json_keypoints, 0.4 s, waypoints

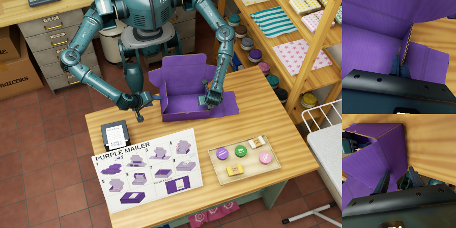R 448 -92 966, -29 69 -67, -11 -72 -69, 52. L 482 166 899, -52 7 -85, 15 99 -1, 3. Base. Camera 1464 -265 2442, -52 13 -84, 29 96 -3
{"right": {"points": [482.7, -174.7, 1045.4, 451.8, -66.5, 990.3, 443.6, -118.0, 940.7]}, "left": {"points": [544.6, 158.0, 1000.6, 483.5, 178.0, 898.6, 480.0, 155.0, 898.8]}, "base": [0.0, 0.0, 0.000]}

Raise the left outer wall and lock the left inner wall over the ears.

{"right": {"points": [487.0, -112.1, 1062.4, 449.9, -23.4, 981.7, 440.1, -87.9, 948.5]}, "left": {"points": [544.1, 156.5, 993.9, 481.9, 176.5, 892.7, 479.0, 156.7, 892.6]}, "base": [0.0, -0.1, 0.000]}
